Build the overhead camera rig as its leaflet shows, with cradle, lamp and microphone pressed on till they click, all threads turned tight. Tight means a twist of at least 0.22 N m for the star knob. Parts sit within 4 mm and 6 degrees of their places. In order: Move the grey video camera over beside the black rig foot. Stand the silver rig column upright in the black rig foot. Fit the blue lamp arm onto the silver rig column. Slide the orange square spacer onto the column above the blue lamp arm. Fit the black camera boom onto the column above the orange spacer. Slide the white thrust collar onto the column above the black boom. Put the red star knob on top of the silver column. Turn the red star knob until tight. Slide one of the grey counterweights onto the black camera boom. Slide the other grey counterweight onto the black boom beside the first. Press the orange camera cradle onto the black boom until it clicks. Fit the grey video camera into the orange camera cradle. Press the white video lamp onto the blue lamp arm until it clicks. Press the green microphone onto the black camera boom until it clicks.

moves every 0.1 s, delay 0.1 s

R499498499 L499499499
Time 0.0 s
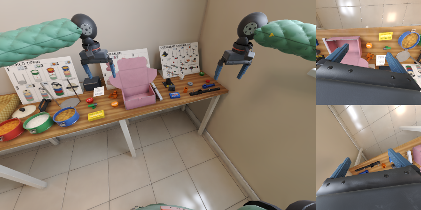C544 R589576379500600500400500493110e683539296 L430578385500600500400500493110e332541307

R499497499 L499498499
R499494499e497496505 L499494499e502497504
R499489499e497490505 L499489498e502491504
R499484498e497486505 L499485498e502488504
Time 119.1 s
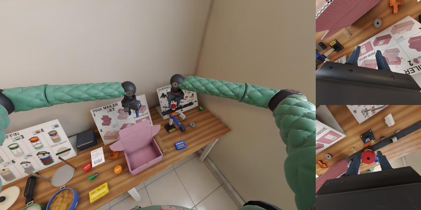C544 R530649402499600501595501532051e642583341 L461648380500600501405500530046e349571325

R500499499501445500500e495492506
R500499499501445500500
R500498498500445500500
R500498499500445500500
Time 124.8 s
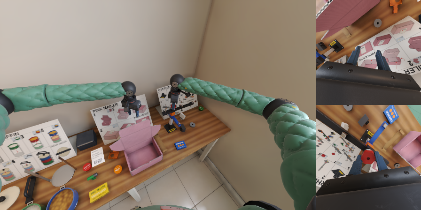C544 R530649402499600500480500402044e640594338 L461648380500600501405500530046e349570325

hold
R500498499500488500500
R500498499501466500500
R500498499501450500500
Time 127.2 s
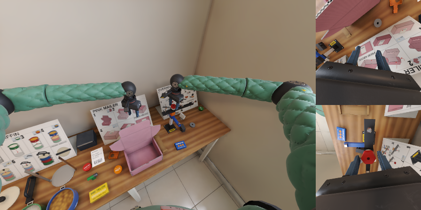C544 R531650402499600500425500566051e642574343 L461648380500600501405500530046e349571325

R500498499500446500500e492494507
R499498499500445500500
R500499498501444500500
R500498499501445500500
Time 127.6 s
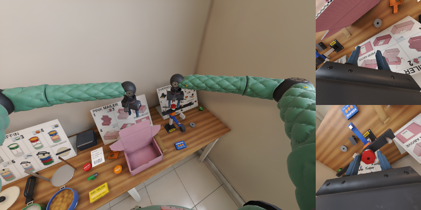C544 R530649402499600499400499490051e641571344 L461648380500600501405500530046e349571325

R500498499500445500500
R499499499500458500460e493495506
R500499498500479500460
R500498499500495500460
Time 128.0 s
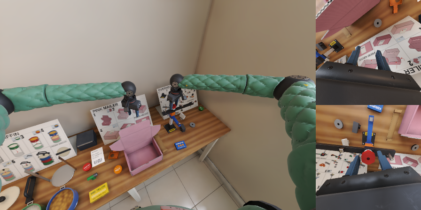C544 R530649402500600499435499424051e641568345 L461648380500600501405500530046e349570325

R500498499500500500460
R500499499500500500490
R500499498500500500490
R500499498500513500490
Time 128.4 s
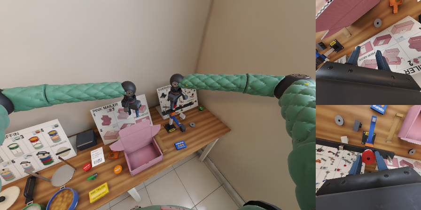C544 R530649402500600499439499421038e641568345 L461648380500600501405500530046e349570325

R500499499500535500500
R500499499500550500500
R500499499500555500500
R500499499500555499500
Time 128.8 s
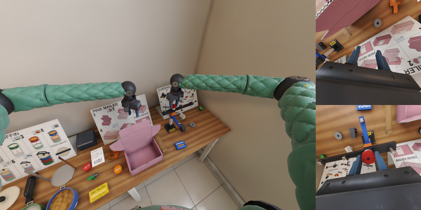C544 R530649402499600499406498465038e641570344 L461648380500600501405500530046e349570325

R500499499500555499500e496506502
R501499499500555499500
R501499499500555499500
R501499499500555499500
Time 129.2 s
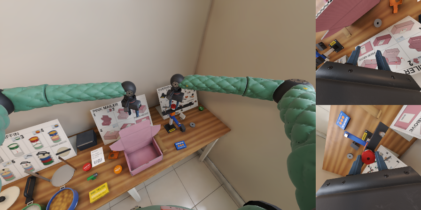C544 R530649402498600499411498546038e642573343 L461648380500600501405500530046e349570325

R501499499499554499500
R500499498499555499500
R500499498499555499500e494507503
R500499498499556499500
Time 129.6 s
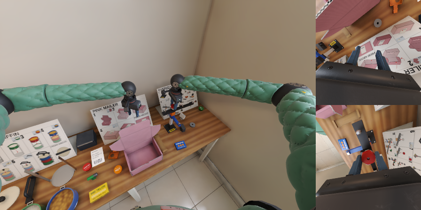C544 R530649402498600500473499596038e642577342 L461648380500600501405500530046e349570325

R500499498499556499500
R500499498499555500500
R500499499499554500500
R500499499499556500500e494509502
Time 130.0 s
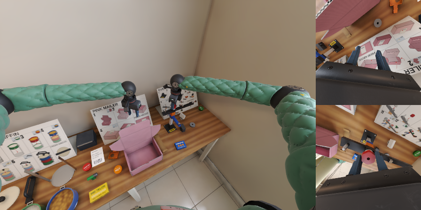C544 R530649402499600500554501584038e642579341 L461648380500600501405500530046e349570325

R500499499500555500500
R500499499500555499500
R500499499500555499500
R500499499500555499500
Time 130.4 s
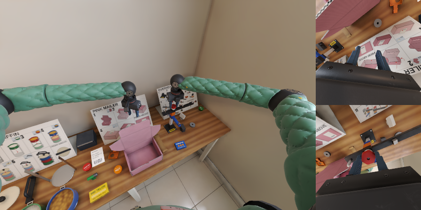C544 R530649402499600500599501516038e642583341 L461648380500600501405500530046e349570325

R500499499500555499500e493510502
R500499499500554499500
R500499499499555499500
R500499498499555499500
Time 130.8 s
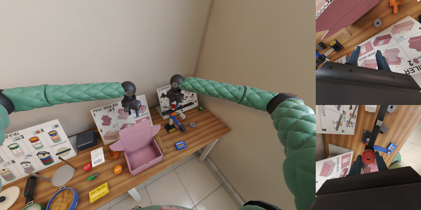C544 R530650402499600500578501438038e642588340 L461648380500600501405500530046e349571325

R500499498499555499500e492511502
R500499499499554499500
R501499499499555499500
R500499498499543499500
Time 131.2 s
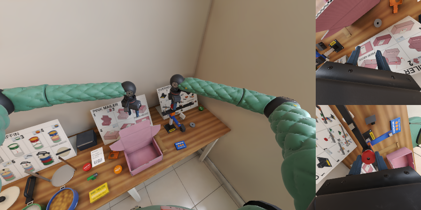C544 R530650402499600500508500400038e641592339 L461648380500600501405500530046e349571325

R500499498499521499500
hold
hold
R501499499500500500513
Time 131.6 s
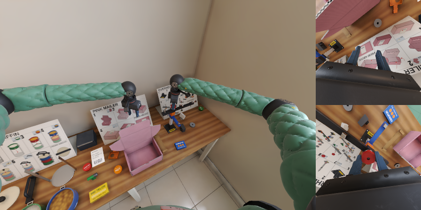C544 R530650402499600500479500402038e640595338 L461648380500600501405500530046e349571325

hold
hold
hold
R499498499500496499500
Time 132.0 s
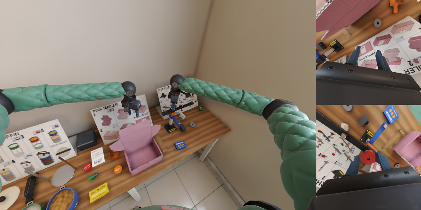C544 R530650402499600500479500402051e640595338 L461648380500600501405500530046e349571325

R499498499500477499500
R500498498500456500500e497490506
R501498498500447500500
R500498499501445500500
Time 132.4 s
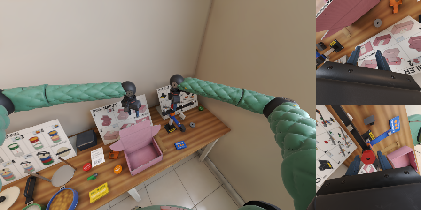C544 R531650402500600500523500403051e640593339 L461648380500600501405500530046e349571325

R499499499501445501500
R500498499500445501500
R500498499500445500500e496489507
R500498499501445500500
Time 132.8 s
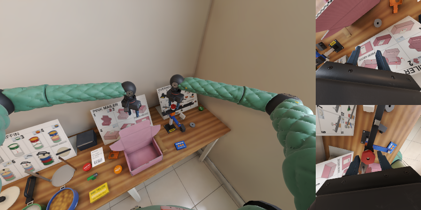C544 R530650402499600500587500451051e641588340 L461648380500600501405500530046e349571325

R500498499501445500500
R500499499501446500500
R500498499500446501500
R500499498500445500500e496493505
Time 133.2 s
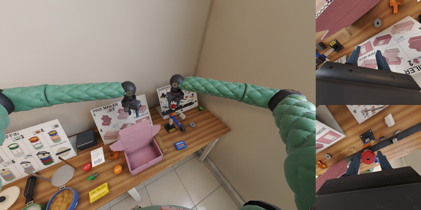C544 R530650402499600500595501532051e642583341 L461648380500600501405500530046e349571325

R500498499501445500500
R500498499501446500500
R500499498500446500500
R500498499500445500500e496493505
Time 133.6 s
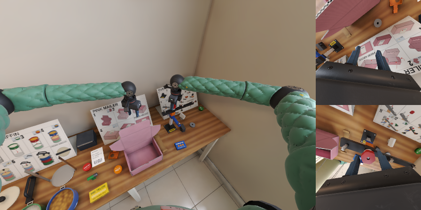C544 R530650402499600500540500591051e642580342 L461648380500600501405500530046e349571325

R500498499500444501500
R500498499500445501500
R500499499501445500500
R500498499501445500500e494493506
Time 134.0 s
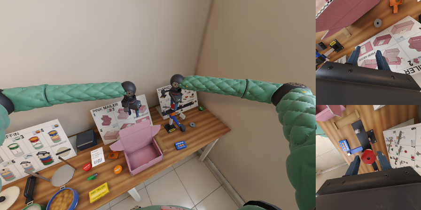C544 R531650402498600499459500591051e642576342 L461648380500600501405500530046e349570325

R500498499500445500500
R499498499500444500500
R499499499501445500500
R500499499501446500500
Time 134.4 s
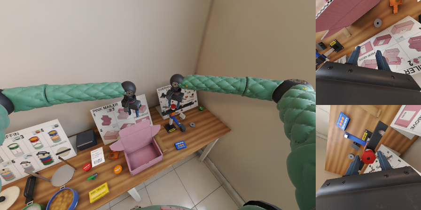C544 R530649402499600499405499531051e642573343 L461648380500600501405500530046e349570325

R500499498500444500500e493494506
R500498498500445500500
R500498499501446500500
R500499499500449500460
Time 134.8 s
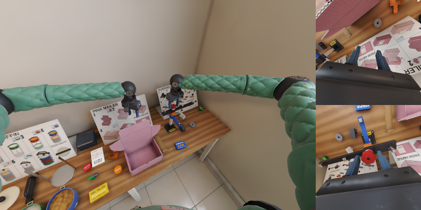C544 R530650402499600499413499451051e641570344 L461648380500600501405500530046e349570325

R500498499500467500460
R500498499500488500460
R500498499500499500490
R500498499500504500490
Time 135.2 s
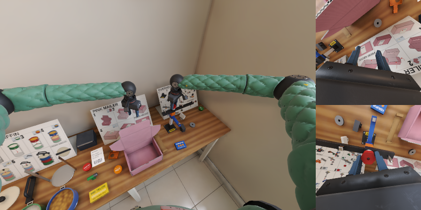C544 R531650402500600499438499421038e641569344 L461648380500600501405500530046e349571325

R499498499500523500490
R500498499500543500500e496506502
R500498499500552500500
R500498499500554500500
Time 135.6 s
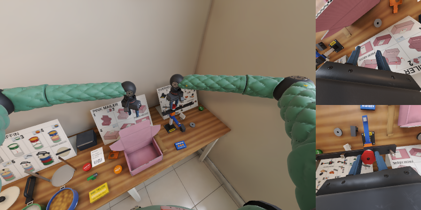C544 R530650402499600499411499455038e641570344 L461648380500600501405500530046e349571325

R500498499500553499500
R500498499500554499500e494507503
R501499499500553499500
R501499499500554499500
